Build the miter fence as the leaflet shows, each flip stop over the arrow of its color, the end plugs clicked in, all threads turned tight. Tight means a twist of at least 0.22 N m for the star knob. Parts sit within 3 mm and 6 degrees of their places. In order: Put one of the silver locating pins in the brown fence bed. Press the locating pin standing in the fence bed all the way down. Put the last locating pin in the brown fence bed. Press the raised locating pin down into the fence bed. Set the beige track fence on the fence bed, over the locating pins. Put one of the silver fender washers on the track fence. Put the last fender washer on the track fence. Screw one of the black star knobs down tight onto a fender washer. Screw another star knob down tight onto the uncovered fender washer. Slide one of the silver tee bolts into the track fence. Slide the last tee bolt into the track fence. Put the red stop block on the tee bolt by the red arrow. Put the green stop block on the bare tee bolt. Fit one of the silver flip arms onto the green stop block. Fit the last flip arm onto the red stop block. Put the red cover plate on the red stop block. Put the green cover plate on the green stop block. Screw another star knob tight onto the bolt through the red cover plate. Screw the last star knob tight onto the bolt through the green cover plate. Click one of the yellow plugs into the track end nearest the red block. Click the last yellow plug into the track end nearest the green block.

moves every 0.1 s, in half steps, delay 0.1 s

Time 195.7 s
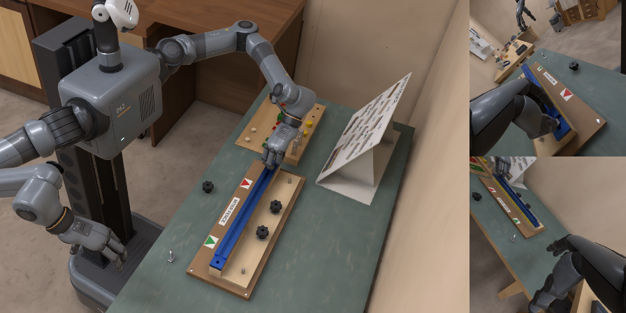C544 R429747412500600499600500491096t517487622i529606623m506607625r482607621e333734453 L546773525500600500553500585023t517473623i525433625m506434624r487460566e518718619

L494500490
L494500490
L495500488
L495500488
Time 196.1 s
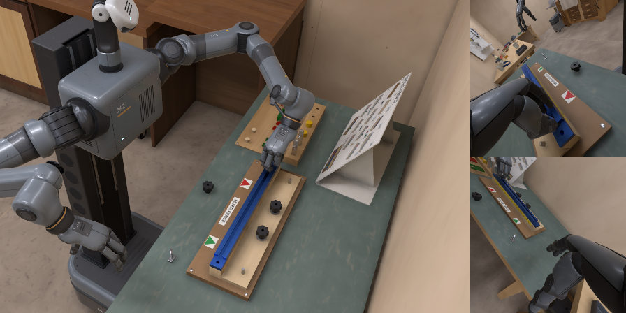C544 R429747412500600499600500491096t517487622i529606623m506607625r482607621e333734453 L544773522500600500553500585023t517473623i525433625m506434624r487460566e519719618

hold
hold
hold
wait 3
L493498487
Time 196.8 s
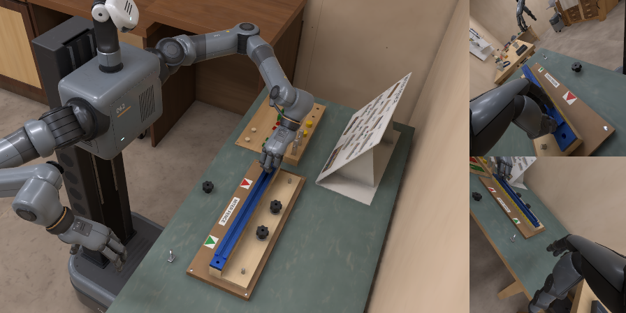C544 R429747412500600499600500491096t517487622i529606623m506607625r482607621e333734453 L544773521500600500553500585023t517473623i525433625m506434624r487460566e519719617

L487498473
L485500468
L485500468
L484498469498502499500
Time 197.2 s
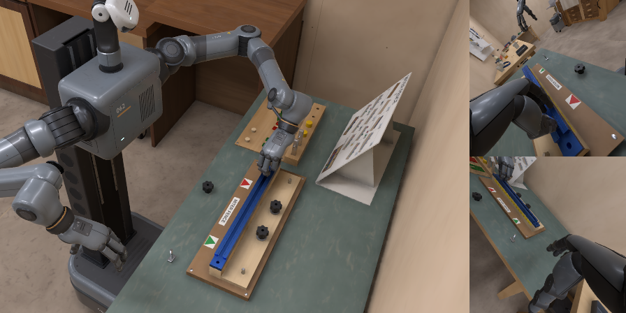C544 R429747412500600499600500491096t517487622i529606623m506607625r482607621e333734453 L542773516500600500553500585023t517473623i525433625m506434624r487460566e521720614

L485498472
L490500477
L493500483
L496500491
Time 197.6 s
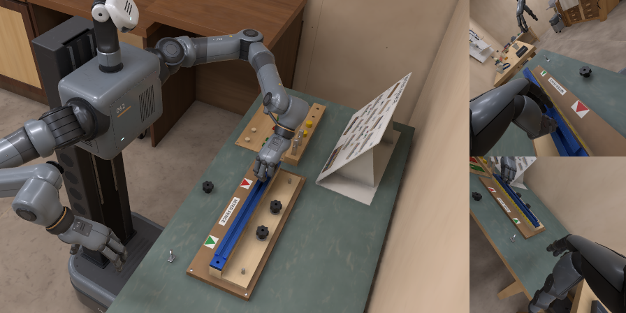C544 R429747412500600499600500491096t517487622i529606623m506607625r482607621e333734453 L539773510500600500553500585023t517473623i525433625m506434624r487460566e522722610

hold
hold
hold
hold
L504484502500498500500
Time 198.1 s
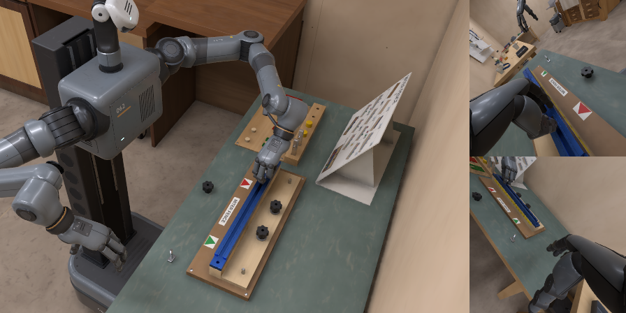C544 R429747412500600499600500491096t517487622i529606623m506607625r482607621e333734453 L538773509501600499553500585023t517473623i525433625m506434624r487460566e523722609

L506466505
L503454506e499478502
L501454503e502476501
L500470500
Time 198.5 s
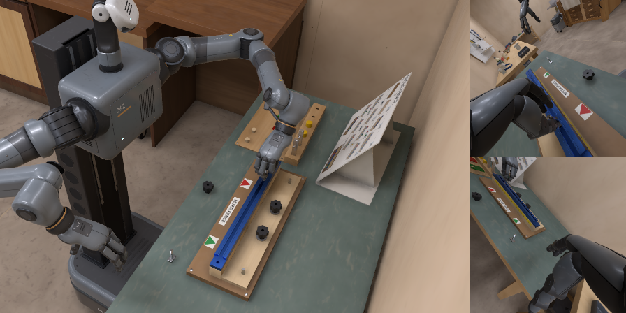C544 R429747412500600499600500491096t517487622i529606623m506607625r482607621e333733453 L539767510500600499553500585023t517473623i525433625m506434624r487460566e522719610

hold
hold
L500500500
hold
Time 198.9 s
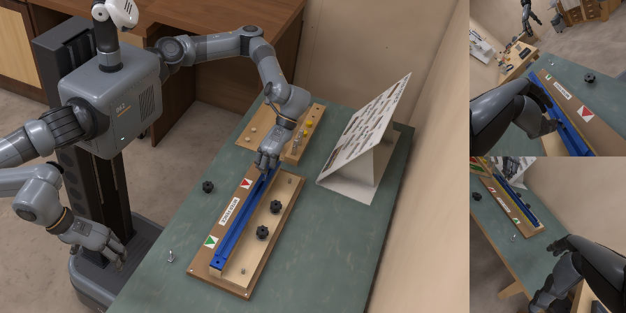C544 R429747412500600499600500491096t517487622i529606623m506607625r482607621e333733453 L539763510500600499553500585023t517473623i525433625m506434624r487460566e522717610

hold
L492484480
L484470458501502498500
L469476430501504498500
L456490410500506500500
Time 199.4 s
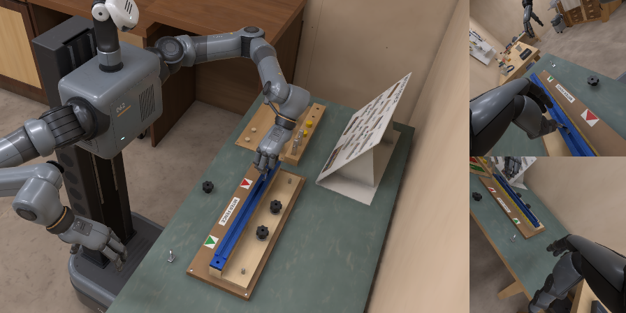C544 R429747413500600499600500491096t517487622i529606623m506607625r482607621e333733453 L537760505501600499553500585023t517473623i525433625m506434624r487460566e524717606

L450498400500506500500e520504413
L447500403500506500500
L441500404500506500500
L436500411500506500500
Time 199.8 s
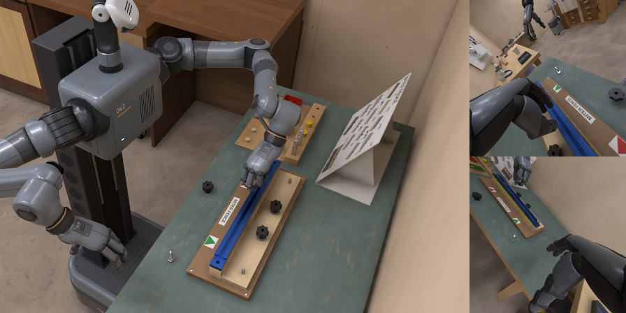C544 R429748412500600499600500491096t517487622i529606623m506607625r482607621e333734453 L527758485500600500557500582023t517473623i525433625m506434624r487460566e528718588

L429500416498506499500e497496419
L421500421498506499500
L416500427498506499500
L412502434498508499500
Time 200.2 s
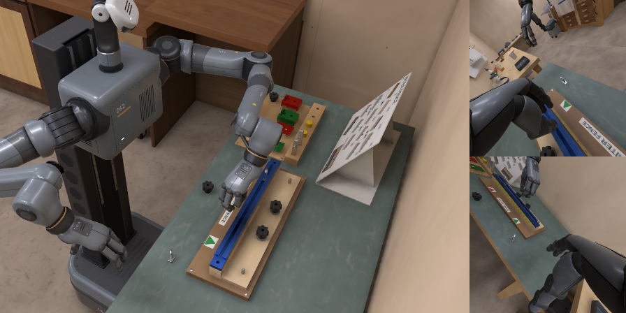C544 R429747412500600499600500491096t517487622i529606623m506607625r482607621e333733453 L512758465500600500561500579023t517473623i525433625m506434624r487460566e527718570

L409504442497508501500
L407510450499506502500e479500440
L404522455500506500500e477498443
L407534459498506499500
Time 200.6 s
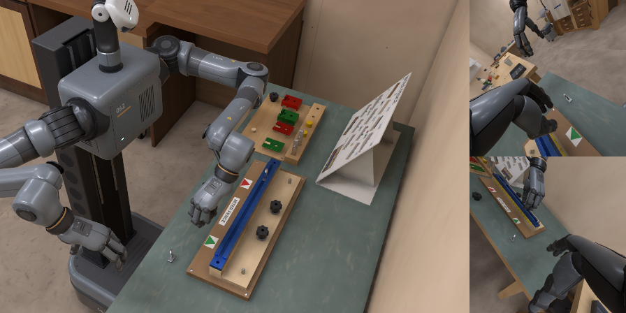C544 R429747412500600499600500491096t517487622i529606623m506607625r482607621e333733453 L492760452499600500565500576023t517473623i525433625m506434624r487460566e523718555

L418556467
L434572475499504502500
L463572485
L487558495
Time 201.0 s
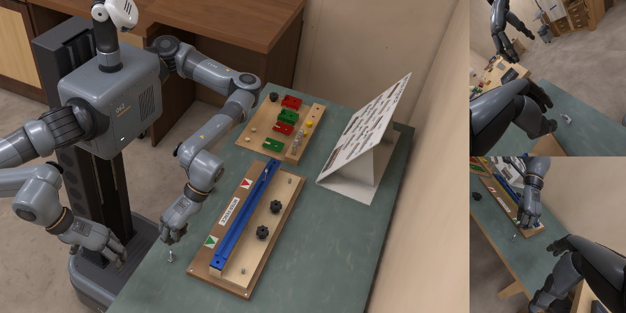C544 R429747412500600499600500491096t517487622i529606623m506607625r482607621e333733453 L474771444500600500568500573023t517473623i525433625m506434624r487460566e517723544

L497532501
L499510502
hold
L500500500
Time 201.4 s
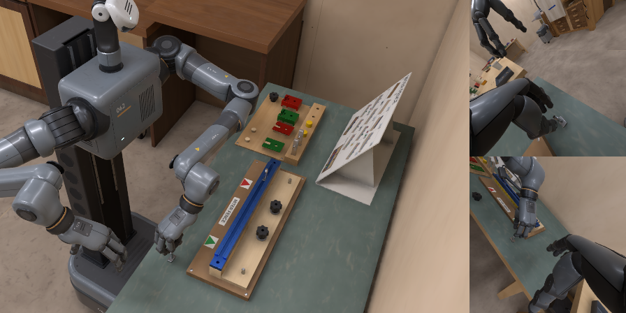C544 R429747412500600499600500491096t517487622i529606623m506607625r482607621e333733453 L472779443499600500568500573023t517473623i525433625m506434624r487460566e516727543

hold
hold
L500520500
L500540500498500499500e499510502
L500548500
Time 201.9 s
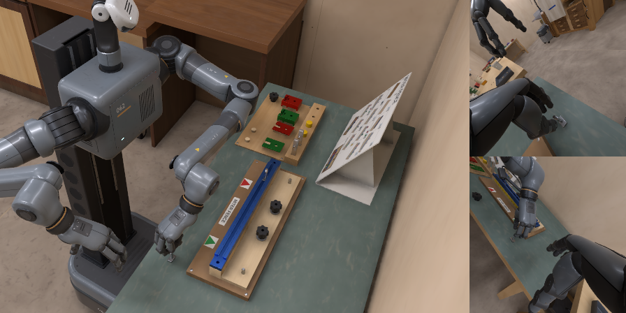C544 R429747412500600499600500491096t517487622i529606623m506607625r482607621e333733453 L472781443499600500568501573023t517473623i525433625m506434624r487460566e516728543

L503542499
L500526500499500502500
hold
hold
